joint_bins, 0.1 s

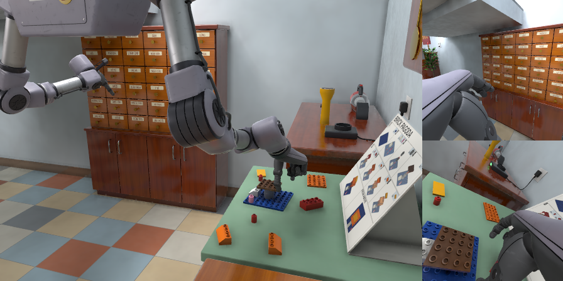R joints -26 21 99 -7 -36 39, 342 -422 71, 8 -3 -100, 94 -33 8, 47, tips 15 5 123, 24 90 125, 5 44 71, -11 41 63, -27 39 57. L joints -9 24 110 -22 -48 92, 512 437 294, 66 -9 -75, -46 -83 -30, 96, tips 15 12 123, 26 -105 124, 5 -106 125, -16 -106 122, -40 -102 103. Torso joints 650. Base. Camera -622 -661 496, 85 44 -29, 46 -89 -1

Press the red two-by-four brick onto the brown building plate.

127 129 120 104 131 160 129 128 127 128 128 128 128 128 128 129 128 128 129 128 128 128 128 128 128 128 128 128 255 128 128 128 128 128 128 128 128 128 128 128 128 128 128 128 128 128 128 128
